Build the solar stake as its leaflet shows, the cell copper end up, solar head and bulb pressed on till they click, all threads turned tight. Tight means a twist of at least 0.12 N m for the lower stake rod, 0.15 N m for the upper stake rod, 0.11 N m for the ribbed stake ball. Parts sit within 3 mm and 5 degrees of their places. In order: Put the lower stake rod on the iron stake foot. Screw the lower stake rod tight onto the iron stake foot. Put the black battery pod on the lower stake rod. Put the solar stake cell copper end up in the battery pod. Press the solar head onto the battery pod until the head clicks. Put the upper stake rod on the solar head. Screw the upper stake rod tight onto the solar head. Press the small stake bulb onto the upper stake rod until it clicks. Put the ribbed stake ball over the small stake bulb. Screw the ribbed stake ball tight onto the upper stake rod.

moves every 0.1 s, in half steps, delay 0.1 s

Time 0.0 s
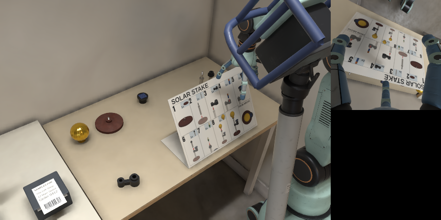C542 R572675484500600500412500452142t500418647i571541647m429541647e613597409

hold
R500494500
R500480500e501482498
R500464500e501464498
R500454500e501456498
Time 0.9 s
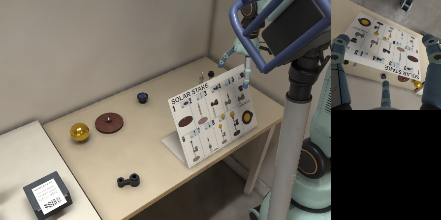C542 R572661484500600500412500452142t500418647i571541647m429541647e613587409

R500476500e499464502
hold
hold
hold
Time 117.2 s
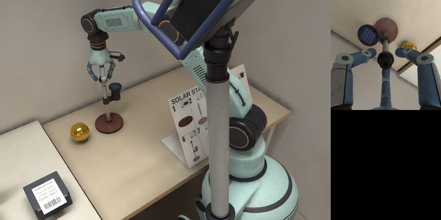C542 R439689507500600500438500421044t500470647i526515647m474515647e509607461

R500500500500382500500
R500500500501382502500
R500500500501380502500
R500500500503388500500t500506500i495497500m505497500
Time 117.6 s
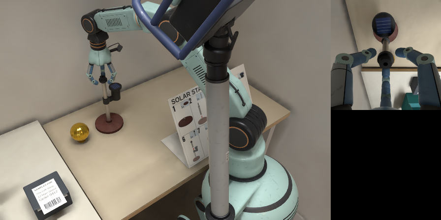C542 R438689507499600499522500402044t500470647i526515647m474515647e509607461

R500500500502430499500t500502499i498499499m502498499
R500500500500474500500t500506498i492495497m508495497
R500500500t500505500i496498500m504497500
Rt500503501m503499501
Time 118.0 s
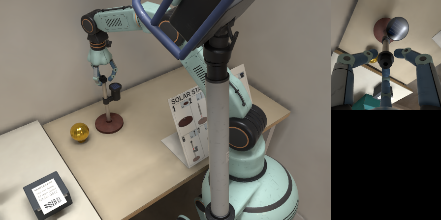C542 R438689507500600500570500428036t500474646i522513646m478513646e509607461

R500500500500500500500t500498501i501501501m499501501
Rt500503498i494496497m506497497
Rt500509496i488493494m512493494
Rt500511495i486492493m514492493
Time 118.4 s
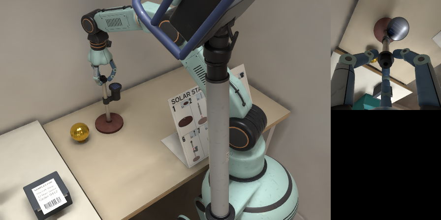C542 R439689507500600500570500428030t500476646i520511646m480511646e509607461

R500498500500508500500t500512495i484491492m516491492
R500498500500550500500t500516492i479488488m520488488
R500498500500594500500i478488487m521488487
R500498500500616500500t500516492
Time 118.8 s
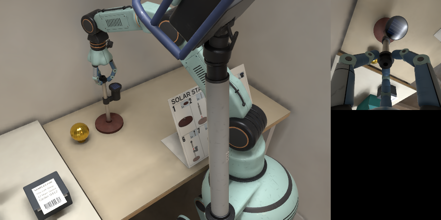C542 R439689507500600500558500418028t500477645i519511645m482511645e509607461

R500498500500618500500
R500498500499618498500
R500498500497620500500m520487488
R500498500498622501500
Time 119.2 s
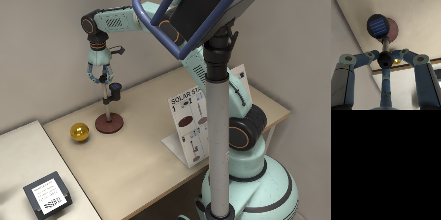C542 R438689507500600500474500403027t500477645i519511645m482511645e509607461

R502498499500620500500
R502498499499620498500
R500498500499618498500
R500498500500618500500
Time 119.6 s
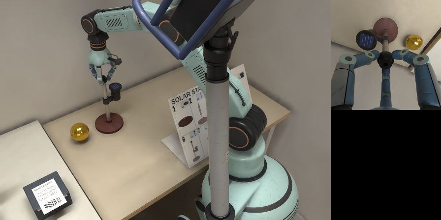C542 R438689507500600500408500462027t500477645i519511645m482511645e509607461

R502498499500620500500
R502498499498618501500
R502498499498618501500
R502498499499620498500
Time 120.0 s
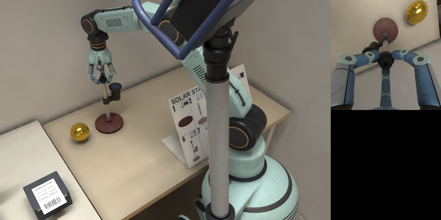C542 R438689507499600500418500557027t500478645i519511645m482511645e510607461

R500498500499622498500
R500498500500620500500
R502498499500618500500
R500498497498620501500
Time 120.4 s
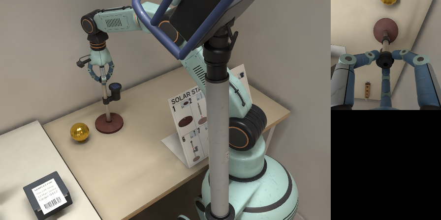C542 R439690507500600500483500598027t500477645i519511645m482511645e509607461

R499498498498622501500
R500498500500620500500
R500498500500620500500
R499498498500620500500
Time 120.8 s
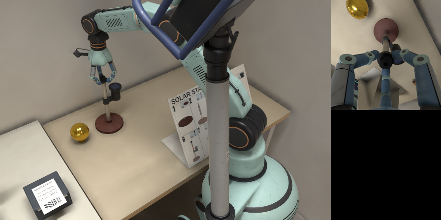C542 R439690507500600500566500575027t500477645i519511645m482511645e509607461

R500498500500620500500
R500498500500620500500
R500498500498612501500t500512495i484490491m516490491
R500498500500570500500t500504499i494497498m506497498
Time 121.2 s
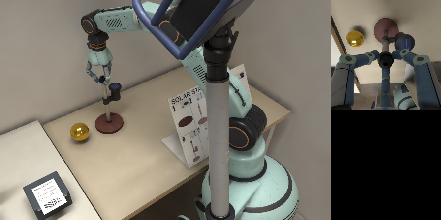C542 R439690507500600500599500485027t500477645i519511645m482511645e509607461

R500498500499520498500t500499500i501501500m499500500
R500498500500460500500t500497500i503502500m497501500
R500500500500414500500t500497500m497502500
R500500500500394500500
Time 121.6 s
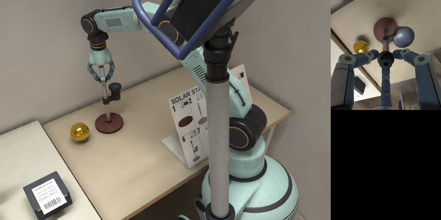C542 R439689507500600500597500477032t500475645i521513646m479511646e509607461

R500502500500392500500t500499500i502501500m498502500
R500502500500394500500t500499500i503501500m498501500
R500500500500392500500t500498501i503502501m497501501
R500500500500390500500t500497501m497501501
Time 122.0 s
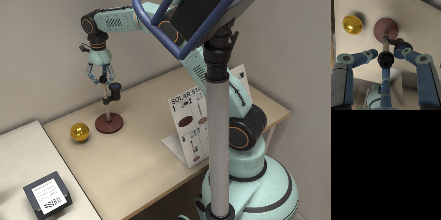C542 R439689507500600500579500562038t500473646i523513645m477514646e509607461

R500500500501390502500i502501501m498501501
R500500500500392500500
R502500499500392500500m499501500
R500500500500392500500
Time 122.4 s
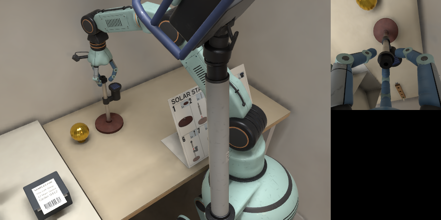C542 R439689507500600500508500600042t500471646i525515646m475514647e509607461

R500500500500392500500
R500500500500392500500
R500500500500392500500
R500500500500392500500
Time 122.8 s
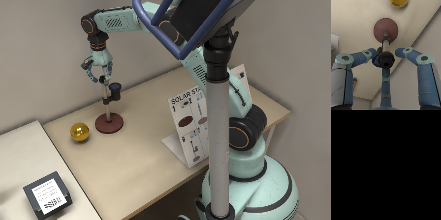C542 R439690507500600500440500580043t500471646i526515646m474515646e509607461

R500500500500392500500
R500500500500394500500
R500500500500390500500
R500500500500390500500
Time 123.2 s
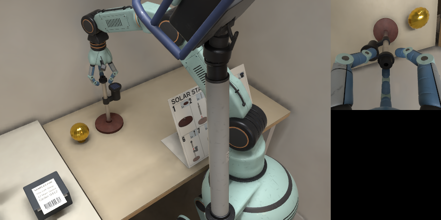C542 R439689507500600500401500513043t500471646i526515646m474515646e509607461

R500500500500400500500t500506500i495497500m505497500
R500500500500436500500t500502499i498499499m502499499
Rt500508497i489494496m511494496
R500500500500496500500t500504500i496498500m504498500
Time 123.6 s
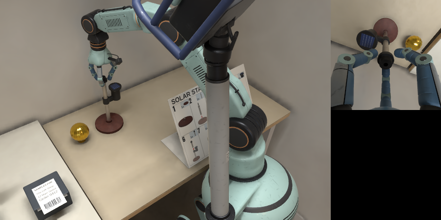C542 R439689507500600500415500447037t500474646i523513646m477514646e509607461

Rt500502501i498499501m502499501
Rt500501500i497499499m503498499
Rt500508496i487493493m513492493
Rt500516492i479488487m522487487
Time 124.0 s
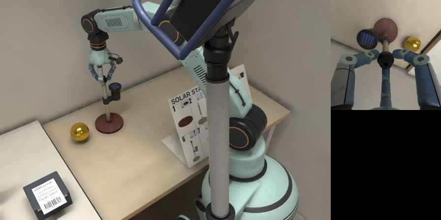C542 R439689507500600500416500445031t500476646i520512646m479512646e509607461

Rt500517492i478487487m522487487
R500500500500506500500i479488488m522488488
R500502500500538500500t500515493
R500504500500574500500
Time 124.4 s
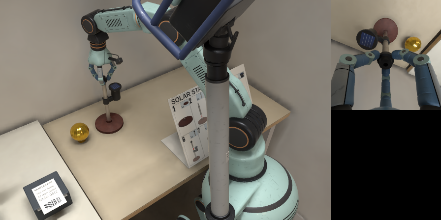C542 R439690507500600500415500447028t500478645i519510645m481511645e509607461

R500506500500592500500m521488488
R500508500500594500500
R500508500499592498500
R500508500499590498500
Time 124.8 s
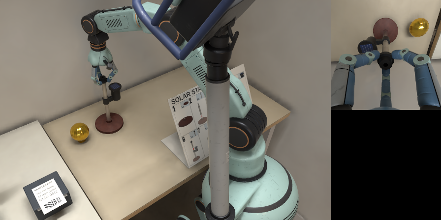C542 R439690507499600500400499505027t500478645i519510645m481511645e509607461

R500508500500574500500
R502506499500556500500
R502506499499546498500
R500508500499544498500
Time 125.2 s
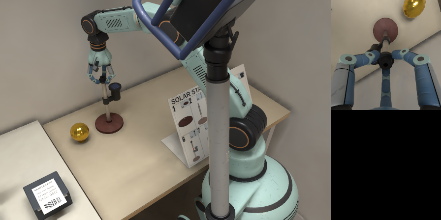C542 R439690507500600500420500561027t500478645i519510645m481511645e509607461

R500506500500546500500
R502506499500546500500
R502508499500544500500
R500508500499544498500
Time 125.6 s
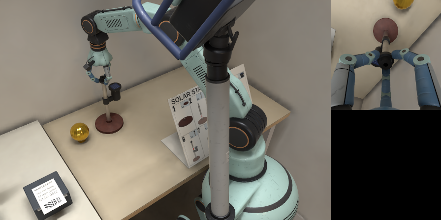C542 R439690507500600500445500584027t500478645i519510645m481511645e509607461

R500506500499544498500i478490488
R502506499500546500500
R502506499500546500500
R500508500498544501500
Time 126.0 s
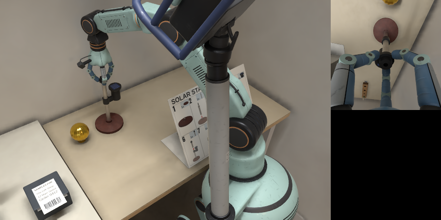C542 R439690507500600501476499597027t500478645i519510645m482512645e509607461

R500508500498544501500
R502506499499546498500
R500506500499546498500
R500506500500546500500t500515493i477491488m518486489
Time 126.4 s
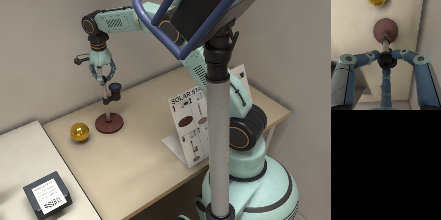C542 R439690507500600500505500600027t500478645i520510645m482512644e509607461

R500506500500546500500
R500506500499544498500
R500506500499532498500
R500506500500522500500
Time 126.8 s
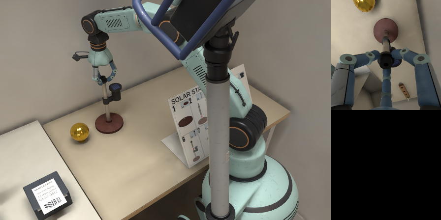C542 R439690507500600500537500593027t500478645i520510645m483512644e509607461

R500500500500500500500i476492488m517485489
hold
hold
R500500500500500500500
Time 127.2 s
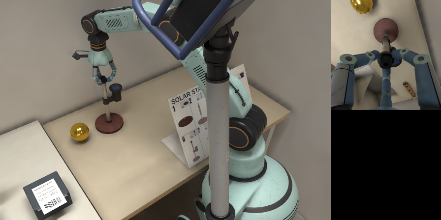C542 R439690507500600500542500591027t500478645i520510645m482512644e509607461

hold
Rt500514493i479491489m516487490
Rt500506497i490497496m507494496
Rt500499500i501500500m499500500
Rt500498500i502501500m498501500
Rt500496500i503502500m496502500
Rt500492501i507505501m492504501
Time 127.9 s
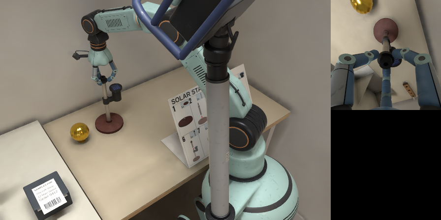C542 R439690507500600500541500591031t500476645i522510645m481513645e509607461

Rt500491501i507506501m491504501
Rt500494501m493503501
Rm496501501
R500480500i501501501
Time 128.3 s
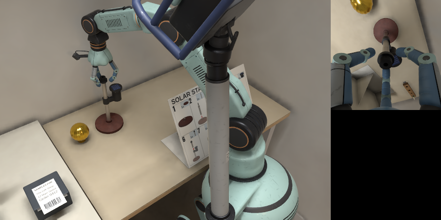C542 R439690507500600500542500591049t500467646i528516646m472517646e509607461

R500454500t500501501i499500501m501499501
R519444511t500504500i497498500m504498500
R545454526i496498500
R570482542t500505500i496498500m504497500
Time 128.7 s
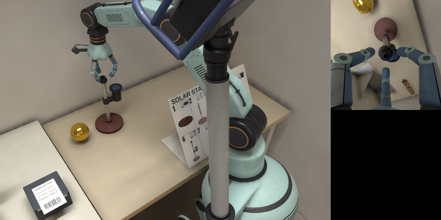C542 R440682508500600500542500591048t500468647i528516647m472516647e511605460

R589512553t500504500i496498500m504497500
R600530557t500501500i498499500m501499500
R602534557t500507498i490495497m509495497
R602534557500498497500t500501500i498499500m502499500
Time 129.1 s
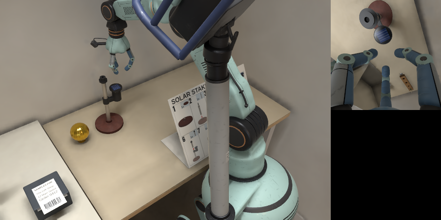C542 R458683518499600500542501591038t500473646i524514646m477513646e521600462

R600532557t500508497i490494496m511494496
R601534558t500498501i503501501m497502501
R601534558t500498501
R602534557502498499500
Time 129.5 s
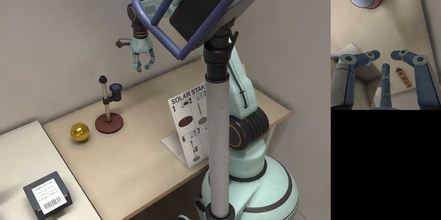C542 R483691533500600499541501591027t500477645i518510645m482510645e530598467

R600532557
R598532555
R601534558
R601534558
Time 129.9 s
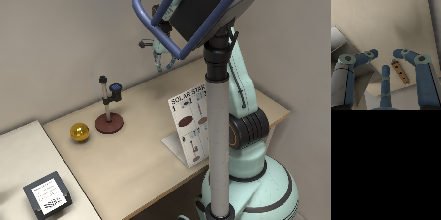C542 R502697543500600500540500592034t500475646i522512646m478513646e534599472

R601534558500498500500
R601534558
R601534558
R602534557
